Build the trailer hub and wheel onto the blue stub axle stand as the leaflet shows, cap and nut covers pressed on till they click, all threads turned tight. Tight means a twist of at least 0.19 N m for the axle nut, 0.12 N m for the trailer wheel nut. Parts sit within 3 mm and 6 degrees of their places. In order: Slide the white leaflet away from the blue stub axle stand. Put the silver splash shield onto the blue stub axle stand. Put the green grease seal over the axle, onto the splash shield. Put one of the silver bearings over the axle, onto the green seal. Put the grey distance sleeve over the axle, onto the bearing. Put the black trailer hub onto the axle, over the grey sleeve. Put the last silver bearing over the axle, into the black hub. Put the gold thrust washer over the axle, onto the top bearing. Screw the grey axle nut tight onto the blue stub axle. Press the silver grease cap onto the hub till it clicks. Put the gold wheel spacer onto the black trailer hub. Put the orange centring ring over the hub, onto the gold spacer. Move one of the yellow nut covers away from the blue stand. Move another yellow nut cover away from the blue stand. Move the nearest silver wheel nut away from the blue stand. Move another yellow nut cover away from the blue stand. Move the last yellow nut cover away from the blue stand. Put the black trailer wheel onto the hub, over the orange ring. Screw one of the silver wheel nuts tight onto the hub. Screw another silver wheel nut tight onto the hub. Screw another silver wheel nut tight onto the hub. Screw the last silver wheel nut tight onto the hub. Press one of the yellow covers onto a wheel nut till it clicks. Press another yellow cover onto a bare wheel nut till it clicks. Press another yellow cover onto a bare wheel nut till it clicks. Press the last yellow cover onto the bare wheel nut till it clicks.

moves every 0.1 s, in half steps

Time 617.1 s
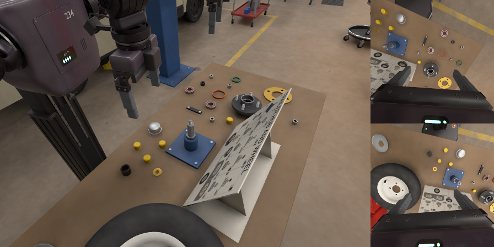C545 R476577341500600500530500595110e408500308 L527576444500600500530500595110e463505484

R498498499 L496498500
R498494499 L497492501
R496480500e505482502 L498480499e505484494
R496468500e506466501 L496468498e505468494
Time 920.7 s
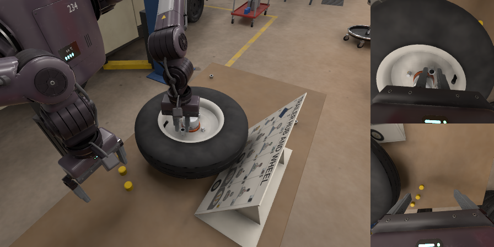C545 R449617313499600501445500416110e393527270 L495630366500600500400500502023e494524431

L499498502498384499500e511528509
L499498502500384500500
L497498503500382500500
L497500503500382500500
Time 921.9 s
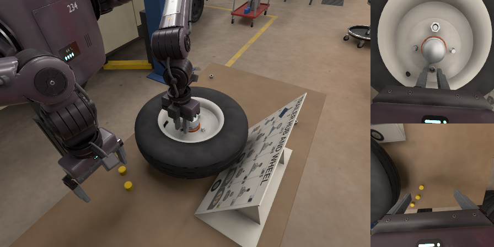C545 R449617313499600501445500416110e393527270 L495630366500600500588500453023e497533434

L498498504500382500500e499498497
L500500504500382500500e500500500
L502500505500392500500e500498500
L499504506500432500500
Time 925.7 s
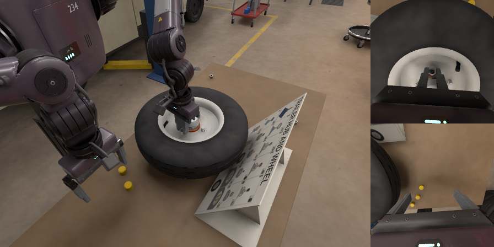C545 R449617313499600501445500416110e392527270 L495632366500600500436500577018e489516427

L497498501500616500500
L497498501502606501510
L497498501500566500505
hold
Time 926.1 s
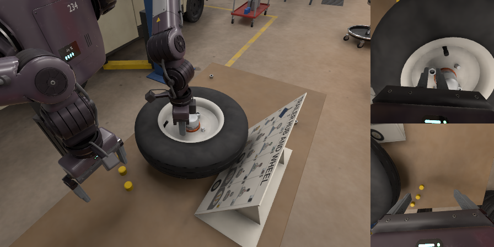C545 R449617313499600501445500416110e393527270 L495632366500600500500500600018e486513424

hold
L500498504500494500500
L500494504500464500500
L500490504500430500500
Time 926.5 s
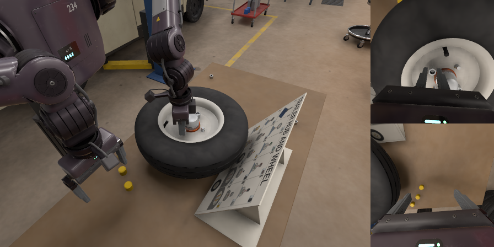C545 R449617312499600501445500416110e393527270 L495631366500600500493500600023e487513425

L499490502500404500500
L496496498500388500500
L496500498500384500500
L497500501500382500500
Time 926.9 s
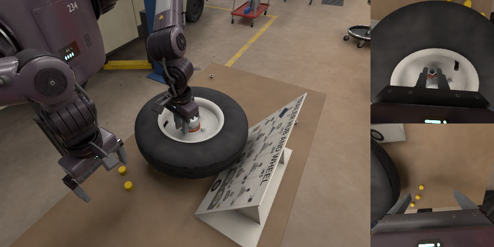C545 R449617313499600501445500416110e393527270 L495630365500600500424500564023e491519429

L499498502500382500500
L498498504500382500500
L498498504500384500500
L497500503500384500500
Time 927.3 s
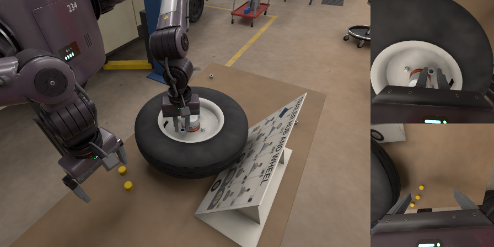C545 R449617313499600501445500416110e393527270 L495630365499600500402499481023e495527433

L499500502501382498500
L499500502501382498500e507528503
L498498504500384500500e504516502
L498498504500382500500e501508498
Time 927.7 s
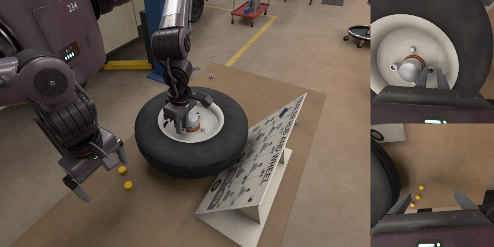C545 R449617312499600501445500416110e393527270 L495630365500600500453500412023e497533434

L497500503500382500500e500506496
L497498501500384500500e500504496
L499498502500382500500e498496495
L499498502500382500500e499500497
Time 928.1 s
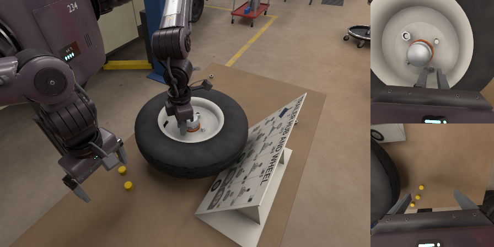C545 R449617313499600501445500416110e393527270 L495630365500600500540500408023e497533434

L497498503500382500500e499500497
L498500504500382500500e501504498
L499500502501382498500e499500493
L498500504500384500500e500504496
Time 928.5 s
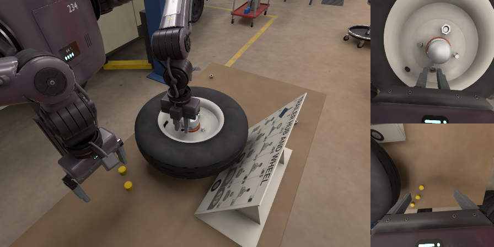C545 R449617313499600501445500416110e393527270 L495630365500600500597500474023e497533434

L500498504500384500500e500500500
L501498507500390500500
L501502507500432500500e502510501
L500508504500476500486
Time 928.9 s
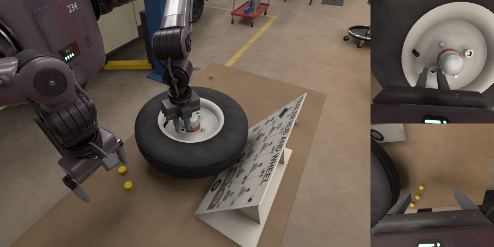C545 R449617313499600501445500416110e393527270 L495631366500600500589500545023e497535435

hold
hold
hold
hold
hold
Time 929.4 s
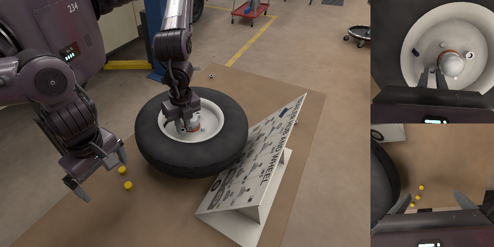C545 R449617313499600501445500416110e392527270 L495631366500600500588500547018e497535435

L497500503500548500500
L497500503500596500500
L497500503500614500500e492470490
L497500503500614500500
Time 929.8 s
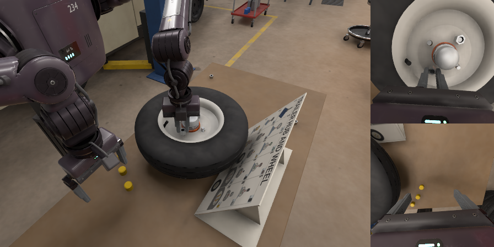C545 R449617313499600501445500416110e392527270 L495631366500600500600500502018e496531433

L497500503500614500500e489470486
L497500501500616500500
L497500501500616500500e485468484
L497500501499614502500
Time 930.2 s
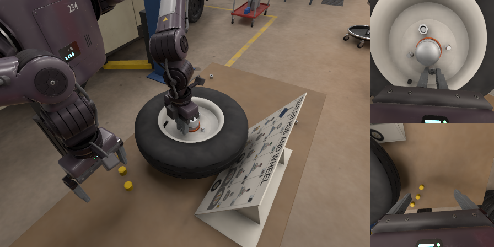C545 R449617313499600501445500416110e392527270 L495632366500600500557500418018e494524431

L497500501500614500500
R499498502 L497500501500616500500e480468480
L497500501500616500500
L497500501500614500500e490484489
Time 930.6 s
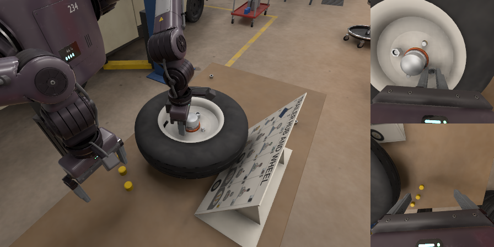C545 R449617313499600501445500416110e392528270 L495632366500600500474500404018e489517427

L497498501500614500500e498496495
L497498501499614502500e498498495
L497498501499614502500e499502497
L497498501500614500500e503506499
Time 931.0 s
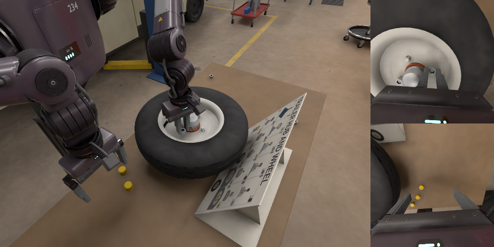C545 R449617313499600501445500416110e393527270 L495632366500600500409500458018e489516426

L497498501500616500500e504506502
L497498501499616502500e501504498
L497498501499614502500e501504498
L497500501500614500500e503504499
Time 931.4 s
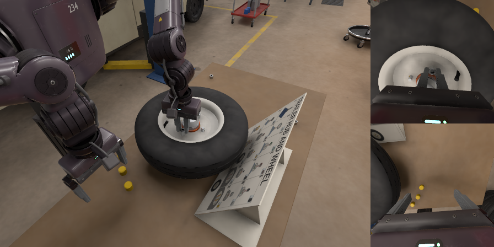C545 R449617313499600501445500416110e392527270 L495632366500600500410500543018e489516426

L497500501500614500500e501502498
L497498501499616502500e499502497
L497498501499616502500
L497498501500606500510
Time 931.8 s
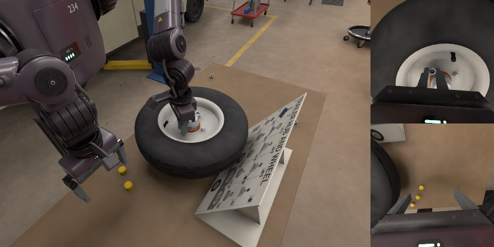C545 R449617313499600501445500416110e392528270 L495632366500600500475500597018e488515426

L497498501500566500505
L497498501500524500500
hold
hold
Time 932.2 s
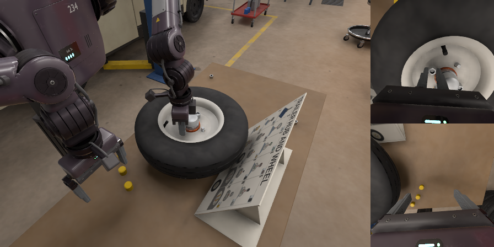C545 R449617313499600501445500416110e392528270 L495632366500600500505500600023e486512424

hold
L500498504500496500500
L500496504500480500500
L498492504500458500500
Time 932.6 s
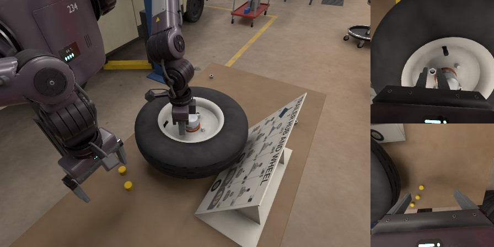C545 R449617312499600501445500416110e393527270 L495631366500600500498500600023e486513424

L497492501500426500500
L496496498500398500500
L496500498498386499500
L499500502498382499500
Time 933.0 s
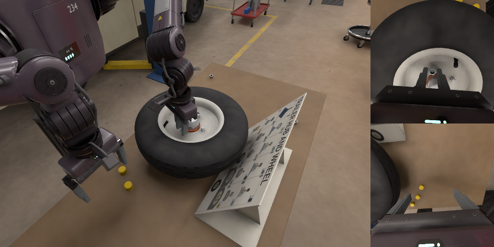C545 R449617312499600501445500416110e393527270 L495631365500600500434500576023e490518428

L498498504500382500500
L498498504500382500500
L499500502500382500500
L499500502500384500500
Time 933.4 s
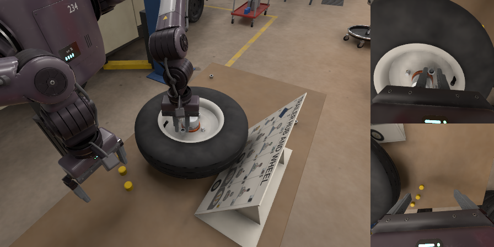C545 R449617313499600501445500416110e392528270 L495631365500600500400500507023e495526432

L499498502500384500500e510528507
L498498504501382498500
L497500503501382498500
L497500501500384500500e505524502
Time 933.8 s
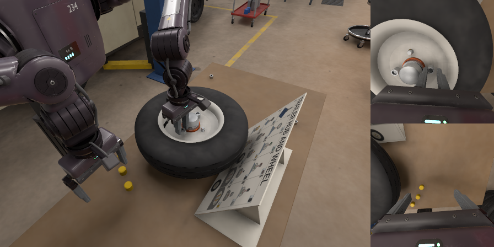C545 R449617313499600501445500416110e393527270 L495631365500600500441500419023e497533434

L499498502500384500500e501506498
L499498502500382500500e499498497
L497498503500382500500e500504496
L497500503500382500500e500504496
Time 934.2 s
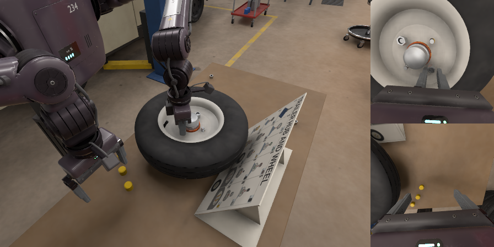C545 R449617313499600501445500416110e393527270 L495631365500600500515500401023e497534434

L498500499500382500500e500502496
L495500496500390500500e496492489
L496506498501432498500
L497512501501476498486
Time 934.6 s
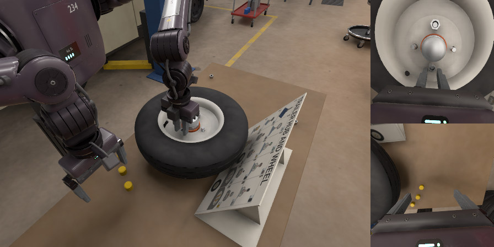C545 R449617313499600501445500416110e393527270 L494631364500600500584500445023e497533433

hold
L498502504
hold
hold
hold
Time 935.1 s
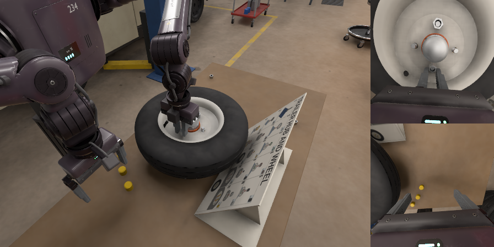C545 R449617312499600501445500416110e393527270 L494633364500600500585500447018e497534432

L498498505500540500500
L495498506500580500500e494474495
L496498509500594500500e492468494
L496500509500594500500e492472494
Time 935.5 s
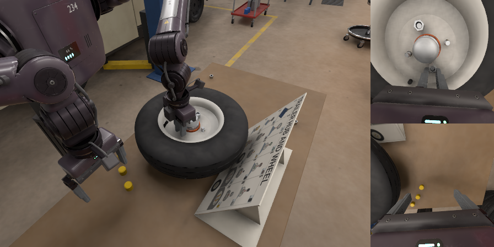C545 R449617313499600501445500416110e393527270 L493633365500600500551500414018e496530432

L499500508500592500500
L499498508500586500510
L499498506500554500507
hold
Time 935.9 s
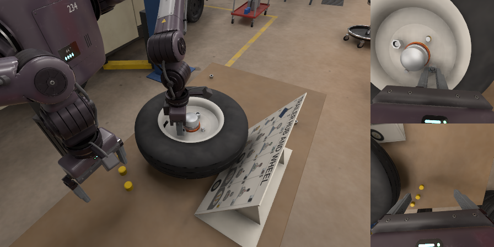C545 R449617313499600501445500416110e393527270 L493633366500600500497500400018e494525431

hold
L499498502500500500500
hold
L497500501500492500500
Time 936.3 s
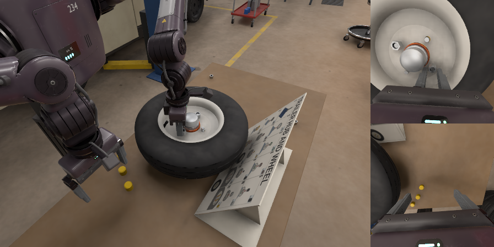C545 R449617313499600501445500416110e393527270 L493633366500600500494500400025e494525431

L498500499500454500500
L499498497500412500500e508524501
L501498498500392500500
L503500497501390498500
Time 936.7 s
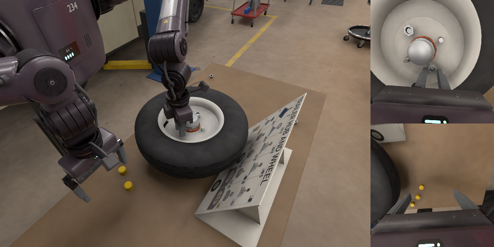C545 R449617313499600501445500416110e393527270 L493632365500600500547500412025e496530432

L503500499501390498500
L503498499500390500500e505528502
L504498500498390499500e502512501
L505498502500390500500e501506498
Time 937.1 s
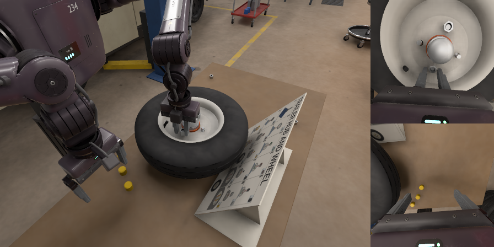C545 R449617312499600501445500416110e393527270 L495633364500600500594500466025e497535433

L504498502500390500500e500502496
L503500503500398500484e499500497
L503500503500436500500
hold
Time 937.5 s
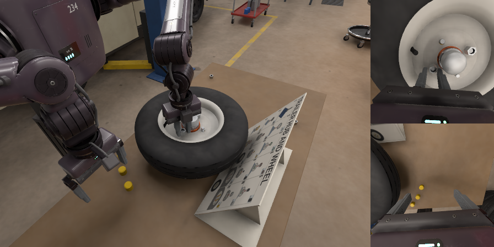C545 R449617312499600501445500416110e393528270 L496633364500600500590500544024e497536433

hold
hold
hold
L497498503500508500500
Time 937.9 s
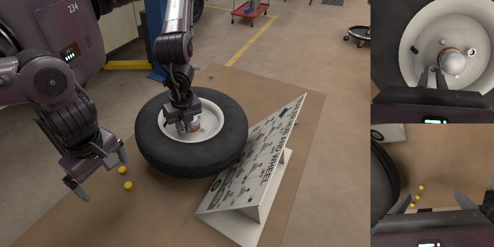C545 R449617313499600501445500416110e392528270 L496633365500600501590500544018e497536433

L493498501500546500500
L491498500500588500500e493476490
L490498502499606502500e491468487
L490498502499610502500e490468489
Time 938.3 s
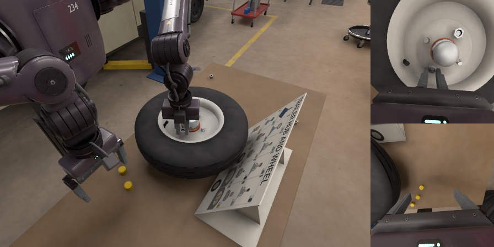C545 R449617313499600501445500416110e392527270 L495633364500600500598500481018e496531431

L489498504500610500500e490472489
L491498505500610500500e489470491
L492498507500610500500e488472488
L492498507500610500500e486470487
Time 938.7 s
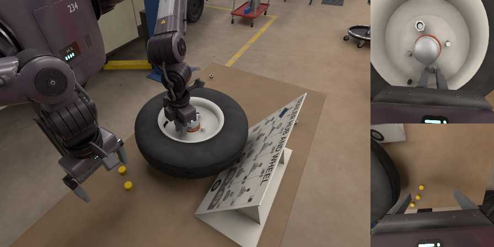C545 R449617313499600501445500416110e392527270 L494633365500600500552500414018e494524430

L494498508500612500500e484468486
L494498508500604500510e484472486
L496498505500564500507e491484491
L497498503
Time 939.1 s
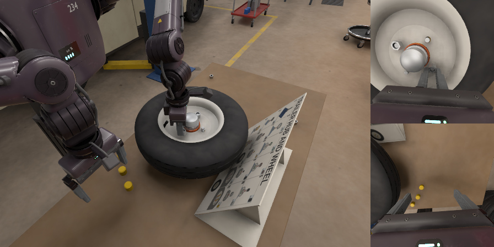C545 R449617313499600501445500416110e393527270 L493633366500600500494500400018e491518428

hold
hold
hold
L501498503500492500500
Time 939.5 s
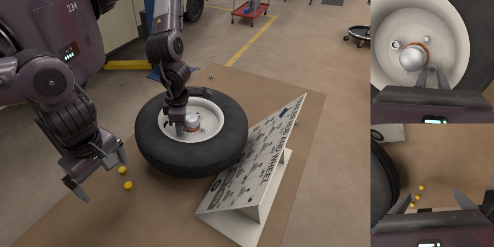C545 R449617312499600501445500416110e393527270 L493633366500600500495500400025e491518428

L502498501500454500500
L501500498500412500500
L500500496500392500500e515532507
L502498496500390500500
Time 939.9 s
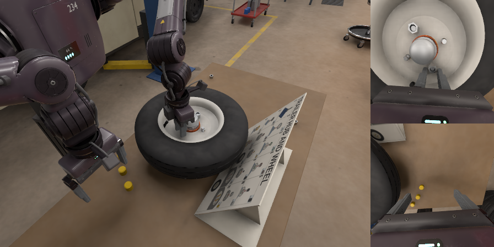C545 R449617313499600501445500416110e393527270 L494633365500600500557500418025e493523429

L503498497500390500500
L503500499500390500500e512534508
L504498502500390500500
L504498502500390500500
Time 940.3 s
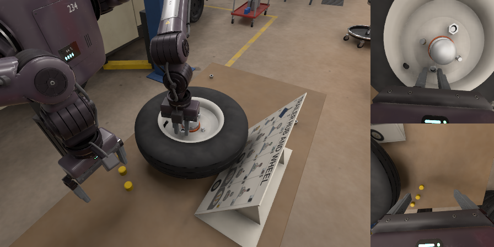C545 R449617313499600501445500416110e393527270 L495633364500600500599500487025e496531431

L505498502500390500500e507526508
L505500502500398500484
L501500503500436500500
hold
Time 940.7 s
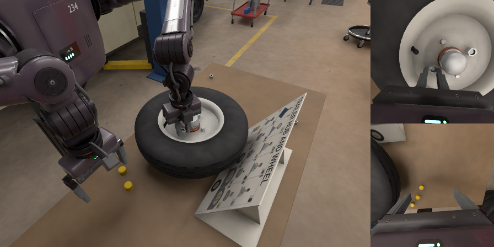C545 R449617313499600501445500416110e392527270 L496633365500600500589500545019e497536433

hold
hold
hold
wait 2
L493498501500546500500
